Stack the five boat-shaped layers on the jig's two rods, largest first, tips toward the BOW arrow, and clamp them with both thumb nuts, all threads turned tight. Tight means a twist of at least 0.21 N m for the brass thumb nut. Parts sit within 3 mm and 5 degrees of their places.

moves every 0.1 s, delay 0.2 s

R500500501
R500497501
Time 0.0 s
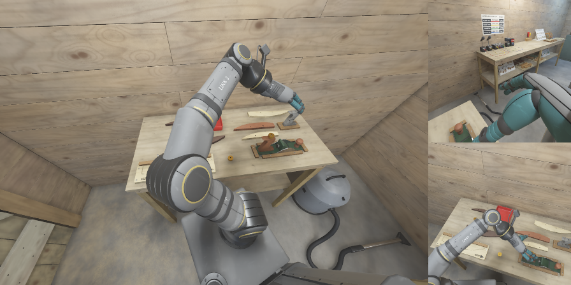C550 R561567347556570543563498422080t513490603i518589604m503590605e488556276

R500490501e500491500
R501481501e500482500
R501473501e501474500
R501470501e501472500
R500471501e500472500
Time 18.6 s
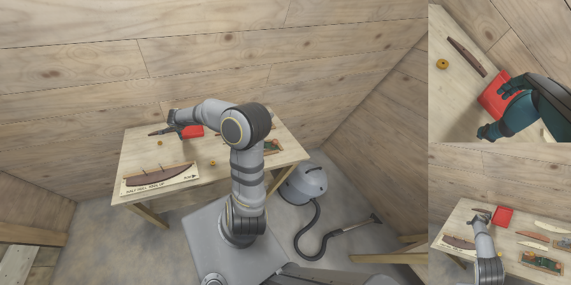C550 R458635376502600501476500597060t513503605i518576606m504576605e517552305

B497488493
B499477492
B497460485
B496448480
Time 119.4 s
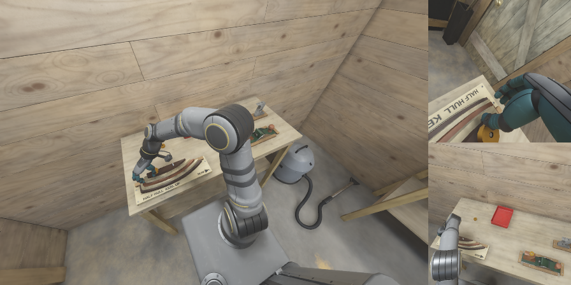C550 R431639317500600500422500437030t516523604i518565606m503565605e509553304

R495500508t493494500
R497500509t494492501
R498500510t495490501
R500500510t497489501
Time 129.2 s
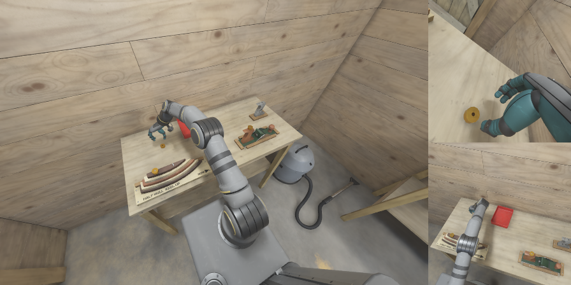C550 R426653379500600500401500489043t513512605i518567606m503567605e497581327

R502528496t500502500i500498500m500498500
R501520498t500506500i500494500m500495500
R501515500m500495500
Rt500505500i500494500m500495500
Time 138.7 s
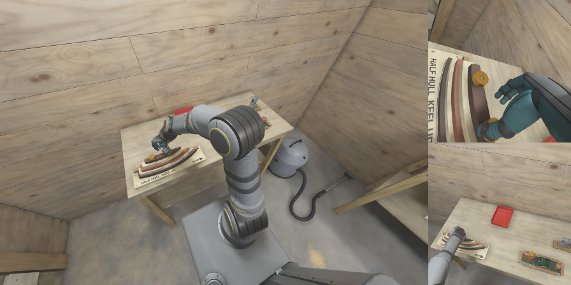C550 R439638352500600500407501537043t518509604i518566605m503565605e512550299

R506500516t491509499
R511500511t491502500
R513500506t493497500
R513500500t496495501
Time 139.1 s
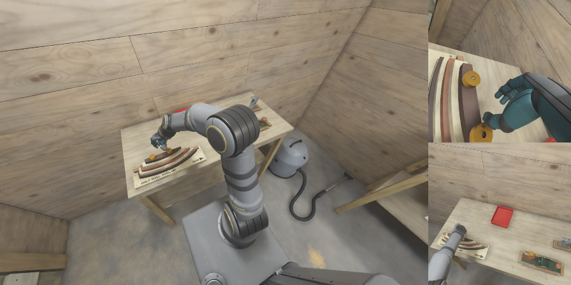C550 R439638356500600500407500538029t512524603i518566605m503565605e512551300

R513501496t498492501
R510500491t500491501
R506500488t503489501
R500500486t505488501
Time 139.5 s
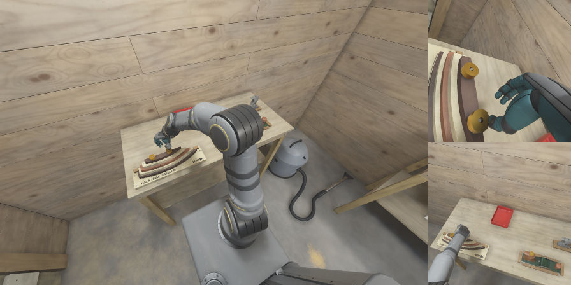C550 R443638356500600500407500537030t507522603i518566605m503565605e514551299

R495500487t507490502
R490500489t510494501
R487500493t513499501
R486500499t513505501
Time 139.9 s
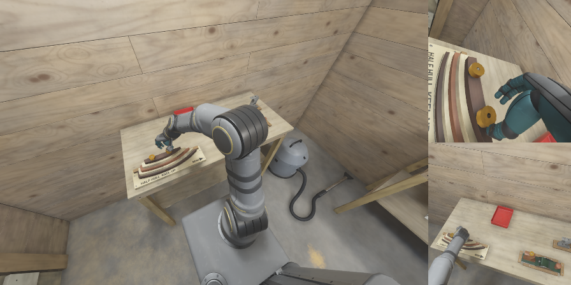C550 R443638353500600500407500537045t504507604i518566605m503565605e513550297

R486500505t510510501
R490500510t505513500
R494500513t501514500
R500500514t499513500
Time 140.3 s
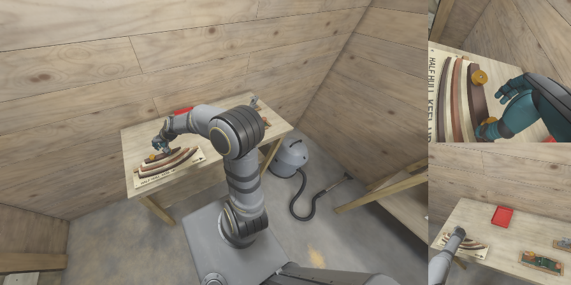C550 R439638353500600500407500537047t521505605i518566605m503565605e512551299

R505499515t496511500
R510500512t493507500
R513500508t491502500
R514501502t489496501
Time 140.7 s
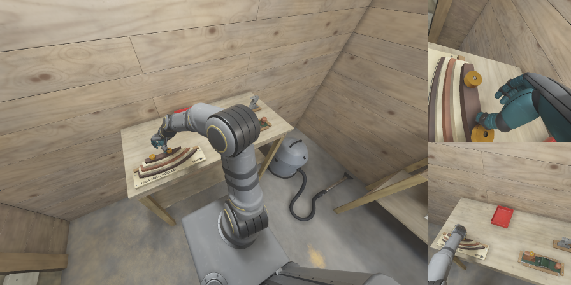C550 R439638356500600500407500538030t525522604i518566605m503565605e512551301

R514501498t489490501
R512501493t487485502
R509502489t487480502
R504502487t490475503
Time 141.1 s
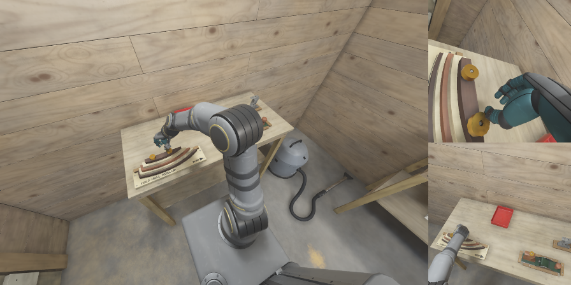C550 R443638356500600500407500538020t515532601i518566605m503565605e514551299

R499502486t495471503
R494502488t501469503
R490502491t508475501
R487500497t513487501
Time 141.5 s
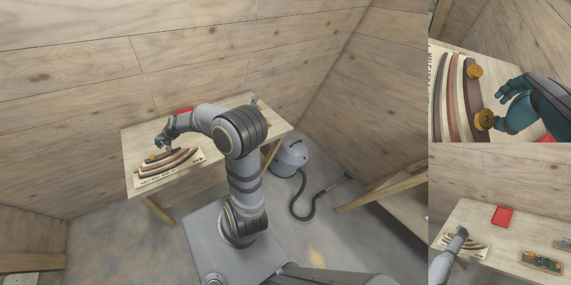C551 R443638353500600501407500537036t498516602i518566605m503565605e514550297

R488500504t512497501
R491500509t512504502
R493500512t510510501
R498500514t506516501
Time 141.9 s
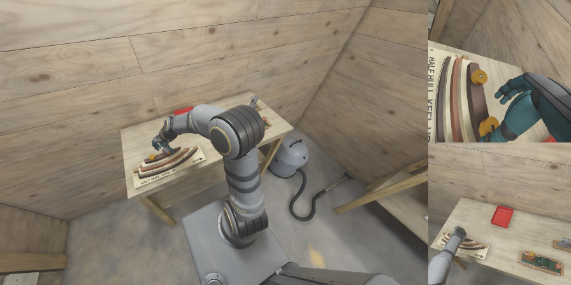C550 R439639353500600500407500537059t511494603i518566605m503565605e512551299

R502500514t500520500
R507500513t497521500
R510500511t493521500
R509500509t489521499
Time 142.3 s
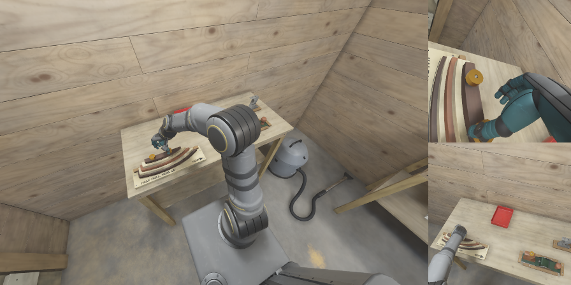C550 R440639355501600499407501538052t528501603i518566605m503565605e512551301

Rt486521499
Rt483520499
Rt481519499
Rt479519499
